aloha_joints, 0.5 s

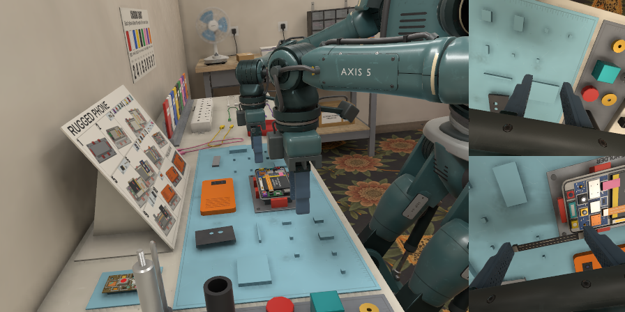R joints 65 34 -79 101 -110 91 -114, 437 -119 65, 0 0 -100, 0 100 0, 98. L joints 72 65 -79 116 81 -89 50, 401 284 124, 0 0 -100, 0 100 0, 40. Torso joints 370. Base. Camera 497 817 408, 0 -94 -35, -100 3 -9
[1.261, 1.133, -1.371, 2.022, 1.413, -1.554, 0.874, 0.36, 1.141, 0.587, -1.373, 1.770, -1.925, 1.592, -1.995, 0.89, 0.370, 0.000, 0.000, 0.000]

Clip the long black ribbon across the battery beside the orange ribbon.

[1.262, 1.132, -1.371, 2.023, 1.413, -1.555, 0.875, 0.36, 1.127, 0.249, -1.408, 1.655, -1.992, 1.645, -1.784, 0.87, 0.370, 0.000, 0.000, 0.000]
